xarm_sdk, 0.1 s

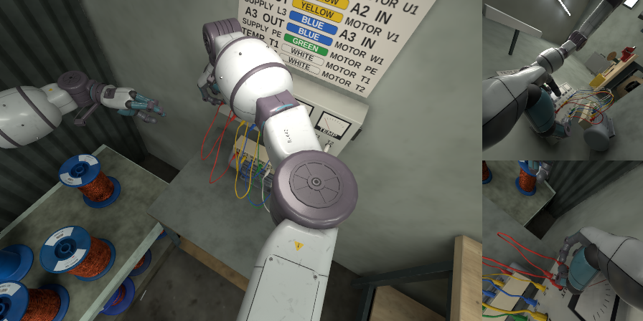R 852 190 298, 25 -41 -88, 5 91 -41, 0, tips 27 45 134, 34 68 135, 9 56 79. L 670 324 303, 41 -71 -58, 1 64 -77, 39, tips 23 -18 143, 22 -98 145, 9 -55 92. Base. Camera 336 -116 879, 49 20 -85, 49 -87 8
right.set_servo_cartesian([852.2, 190.2, 297.8, -154.9, 14.1, -176.4])
right.set_gripper_position(0)
right.move_thumb(27.2, 44.5, 133.6)
right.move_index(33.9, 68.0, 134.9)
right.move_middle(8.7, 56.0, 78.8)
left.set_servo_cartesian([670.1, 323.8, 302.7, -127.0, 15.4, -161.3])
left.set_gripper_position(275)
left.move_thumb(22.6, -17.5, 143.3)
left.move_index(22.3, -98.4, 144.6)
left.move_middle(8.9, -54.5, 92.4)
base.move(0.0, 0.0, 0.0)

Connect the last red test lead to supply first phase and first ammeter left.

right.set_servo_cartesian([855.1, 191.5, 296.6, -154.8, 14.0, -176.4])
right.move_thumb(26.9, 60.0, 126.1)
right.move_index(29.9, 55.4, 126.0)
right.move_middle(8.7, 56.0, 78.6)
left.set_servo_cartesian([671.3, 324.2, 302.0, -126.9, 15.4, -161.3])
left.set_gripper_position(274)
left.move_thumb(22.8, -17.6, 143.1)
left.move_index(22.5, -98.1, 144.2)
left.move_middle(8.9, -54.6, 92.5)
base.move(0.3, 0.0, 0.0)
